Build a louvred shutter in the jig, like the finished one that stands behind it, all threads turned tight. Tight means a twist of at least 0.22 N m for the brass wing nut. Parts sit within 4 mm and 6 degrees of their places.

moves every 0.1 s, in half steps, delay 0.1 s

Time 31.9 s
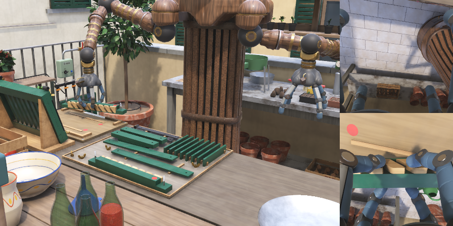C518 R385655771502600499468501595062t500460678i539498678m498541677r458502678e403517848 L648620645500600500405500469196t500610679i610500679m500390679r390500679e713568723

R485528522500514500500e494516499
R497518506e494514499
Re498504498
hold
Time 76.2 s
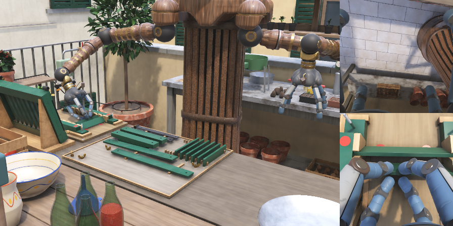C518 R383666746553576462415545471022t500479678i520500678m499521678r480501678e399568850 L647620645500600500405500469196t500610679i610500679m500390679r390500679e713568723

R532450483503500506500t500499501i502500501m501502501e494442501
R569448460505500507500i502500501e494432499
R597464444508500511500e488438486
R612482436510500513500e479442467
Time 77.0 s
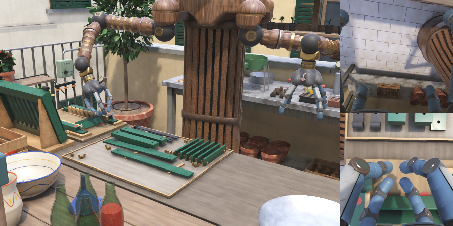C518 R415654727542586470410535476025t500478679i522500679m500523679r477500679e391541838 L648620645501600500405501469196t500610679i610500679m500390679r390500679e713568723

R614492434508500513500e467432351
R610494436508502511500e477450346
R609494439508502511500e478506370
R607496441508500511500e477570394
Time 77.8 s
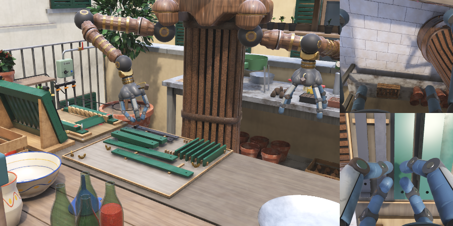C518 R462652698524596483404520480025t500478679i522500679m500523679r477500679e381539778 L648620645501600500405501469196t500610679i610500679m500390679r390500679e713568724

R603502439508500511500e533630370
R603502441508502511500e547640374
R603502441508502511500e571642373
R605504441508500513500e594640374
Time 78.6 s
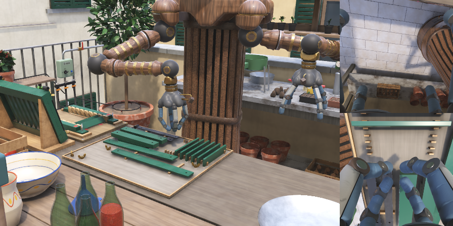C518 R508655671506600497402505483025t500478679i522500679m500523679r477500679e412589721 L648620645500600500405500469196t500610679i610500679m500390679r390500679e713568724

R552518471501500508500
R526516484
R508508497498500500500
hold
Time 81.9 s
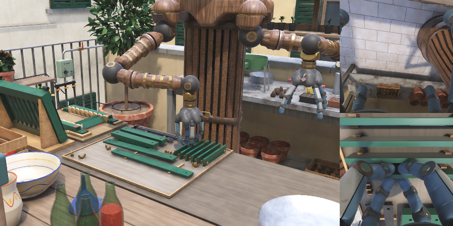C518 R524670661500600500401500483016t500483679i518500679m499518680r482501680e430596707 L648620645500600500405500469196t500610679i610500679m500390679r390500679e713568724

R498496502i492502496m502492495r509498495
R498480502i494503497m503493496r508497496
R493460505
R466444515497500496500r508496496e464472515
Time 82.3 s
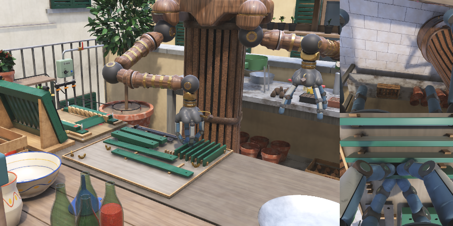C518 R524668661500600500401500483013t500484678i515499678m498516678r484502678e430595707 L648620645500600500405500469196t500610679i610500679m500390679r390500679e713568724

R433438525495500495500e429464542
R402452536495500491500t500505497i493504496e405462572
R387474542494500489500t500507496i491504495m504491495r511495494e399478599
R383484542494500489500t500508496i490505494m504489494r512495493e405492616
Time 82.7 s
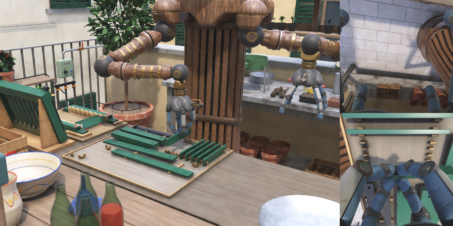C518 R511657666504600497402504483013t500484678i515499678m498516678r484502678e415588717 L648620645500600500405500469196t500610679i610500679m500390679r390500679e713568724

R385486542494500489500e416494625
R387486542495500491500r512494494e425494631
R384484540495500491500e436492636
R385484542495500491500e448492638
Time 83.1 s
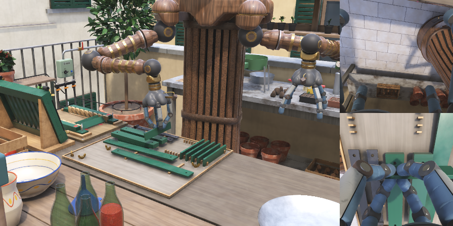C518 R488654673512599492402511482012t500484678i515499677m498516678r484502678e395587746 L648620645500600500405500469196t500610679i610500679m500390679r390500679e713569724

R385486546494500489500e459492645
R386488550494500489500e472492645
R386490554494500489500i491506495m505489494r512493493e486496643
R387492558494500489500e497498642
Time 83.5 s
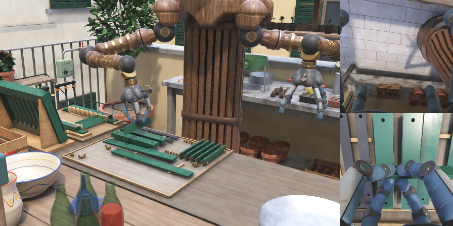C518 R460650684522597487404519481012t500484678i515499677m498516678r484502678e385585779 L648620645500600500405500469196t500610679i610500679m500390679r390500679e713569724

R386492564494500489500e507496638
R386494568492500489500e513484636
R387496574492500489500i491507495m506489494r512492493e519478625
R390498578494500489500e527488609
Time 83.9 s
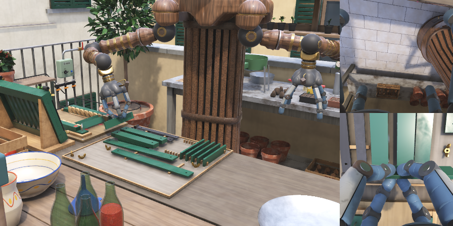C518 R435648698531593481406527480012t500484678i515499677m498516678r484501678e386584812 L648620645500600500405500469196t500610679i610500679m500390679r390500679e713569724

R392500582494498489500e534500600
R394500583492498489500e539506592
R399502587492500489500e539506577
R407504586495500491500e533502560
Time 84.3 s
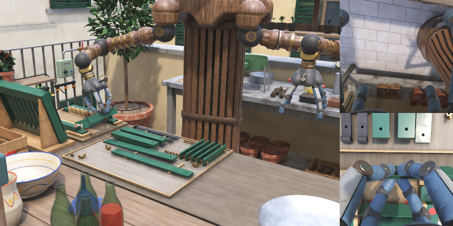C518 R411648715539589476409534477012t500484678i515500677m499516678r484501678e394583836 L648620645500600500405500469196t500610679i610500679m500390679r390500679e713569723

R430504566497500492500
R454502547499500494500
R465502537499498496500e504484516
R463502535497498496500t499505497i494505497m507493496r507494496e490440514
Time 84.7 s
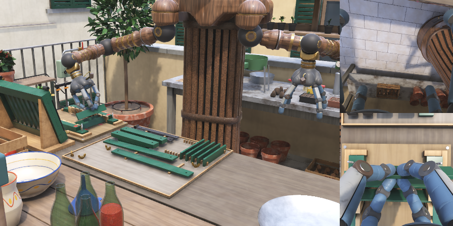C518 R395649730546585473411540476012t500484678i515500677m499516678r484501678e401584847 L647620645500600500405500469196t500610679i610500679m500390679r390500679e713569723

R455502543497500496500t499505497e484410512
R438502561497500494500t499506497i493506496m507492496r509493495e488408512
R424504577495500491500t499506497r508493495e491426505
R420512580495500491500t499505497i494506497m506493496r508493496e496464503
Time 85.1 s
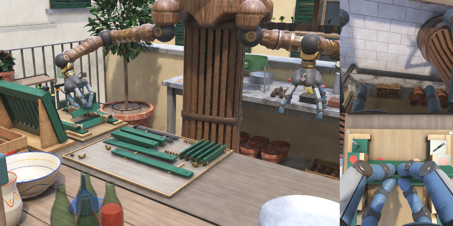C518 R387649738548583471413542475013t500484678i516499678m499516678r484501678e399569850 L647620645500600500405500469196t500610679i610500679m500390679r390500679e713568723

R425520573495500491500t499506497i493506496m506492495r509493495e497502496
R450528549497500494500t499507496i491507495m507490494r510493494e499522494
R477532523500500498500t499508496i490507495m507489494r512492494e497522490
R497522506t499508496
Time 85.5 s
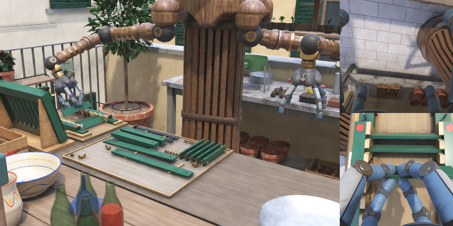C518 R369654755555577467416548473012t500484678i515499678m499516678r484501678e398566850 L647620645500600500405500469196t500610679i610500679m500390679r390500679e713569723

Rt499505497i494505496m506493496r507493496
R504498501t499505497
R502498502t499505497
Rt499505497i494506497
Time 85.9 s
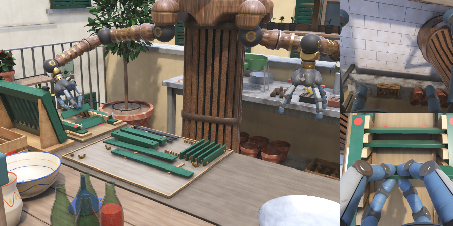C518 R368657756555577468417548473012t500484678i516499677m499516678r484501678e398568849 L647620645500600500405500469196t500610679i610500679m500390679r390500679e713569723

hold
hold
R504498499
hold
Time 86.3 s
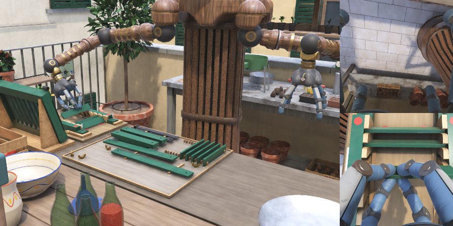C518 R368657756555577468417548473013t500484678i516499677m499516678r484501678e398568849 L647620645500600500405500469196t500610679i610500679m500390679r390500679e713569723

R502498502
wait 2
R504502501498500498500
R508506499497500496500
R510508499
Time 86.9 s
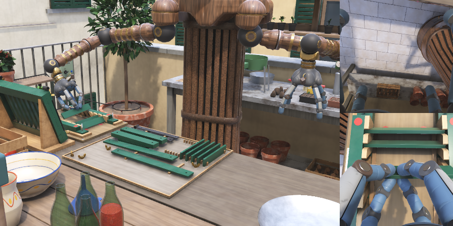C518 R369657756555577468417548473013t500484678i516499677m499516678r484501678e398569849 L647620645500600500405500469196t500610679i610500679m500390679r390500679e713569723

R510510497
R505508493
R503504492
R505504495496502503500e501486504
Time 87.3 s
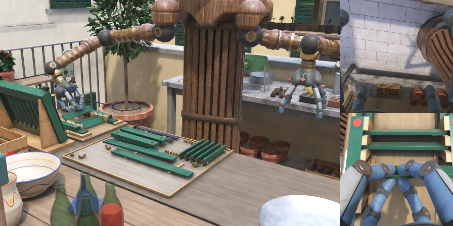C518 R370659755556576467417549472013t500484678i516499677m499516678r484501678e398571849 L647620645500600500405500469196t500610679i610500679m500390679r390500679e713569723

R510508499495506505500e504480512
R514512498495506505500e506486513
R518518496t499506497e503494506
R519522491t499506497e500506498
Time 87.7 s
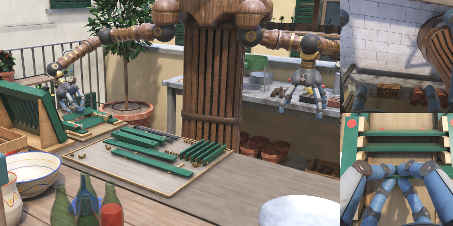C518 R372662753553576463415546473013t500484678i516499677m499516678r484501678e399568850 L647620645500600500405500469196t500610679i610500679m500390679r390500679e713569723

R518524487t499506497e502514498
R517522490t499506497e499512496
R515518494
R512510496
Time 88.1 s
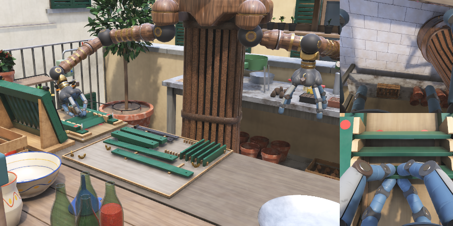C518 R375667751553576463415546474013t500484678i516499677m499516678r484501678e399570850 L647620645500600500405500469196t500610679i610500679m500390679r390500679e713569723

R506504499
hold
R502500500
hold
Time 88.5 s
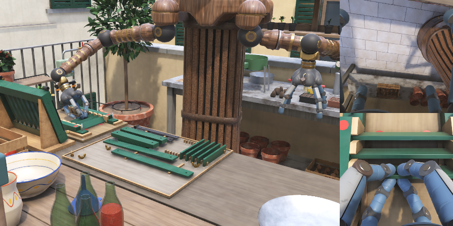C518 R377669750553576463415546474013t500484678i516499677m499516678r484501678e399571850 L647620645500600500405500469196t500610679i610500679m500390679r390500679e713569723

hold
R500496502t499504498i495504498m504495498r506496497
Rt500501499i498501499m502498499r502498499
R501496504t500499500i501500500m500501500r499500500
R499496504t500499500m500501500r499500500
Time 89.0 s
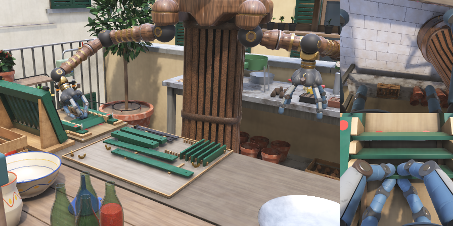C518 R377669750553576463415546474014t500484678i516499678m499517678r484502678e399571850 L647620645500600500405500469196t500610679i610500679m500390679r390500679e713569723

R498496502t500498500i502501500m501502500r498499500
R498494502t500498500i503501500m501503500r498499500
R495490507t500497500i504501500m501503500r497499500
R491482509
